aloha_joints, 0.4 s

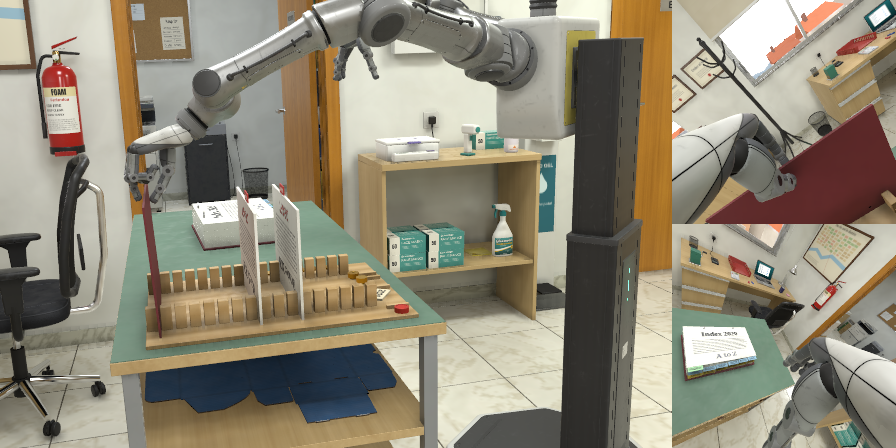R joints 101 32 -61 96 -111 99 -98, 558 77 1283, 0 0 -100, 100 0 0, 104, tips 9 -10 133, 25 112 135, 7 113 135, -11 113 131. L joints 74 103 -117 59 -69 16 -158, 502 884 1091, 14 16 -98, -64 -74 -21, 4, tips 16 -36 134, 17 -65 135, 7 -48 81, -11 -43 71. Torso joints 830. Base. Camera -584 1764 1333, 57 -79 -23, -81 -58 -3
[1.299, 1.793, -2.050, 1.035, -1.200, 0.275, -2.751, 0.04, 0.016, -0.036, 0.134, 0.017, -0.065, 0.135, 0.007, -0.048, 0.081, -0.011, -0.043, 0.071, 1.769, 0.559, -1.068, 1.679, -1.934, 1.728, -1.718, 1.00, 0.009, -0.010, 0.133, 0.025, 0.112, 0.135, 0.007, 0.113, 0.135, -0.011, 0.113, 0.131, 0.830, 0.000, 0.000, 0.000]

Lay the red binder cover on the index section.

[1.283, 1.786, -2.048, 1.030, -1.180, 0.266, -2.762, 0.00, 0.017, -0.041, 0.134, 0.018, -0.059, 0.136, 0.007, -0.047, 0.080, -0.011, -0.044, 0.071, 1.769, 0.558, -1.069, 1.678, -1.934, 1.728, -1.719, 1.00, 0.009, -0.010, 0.133, 0.025, 0.112, 0.135, 0.007, 0.113, 0.135, -0.011, 0.113, 0.131, 0.830, 0.000, 0.000, 0.000]
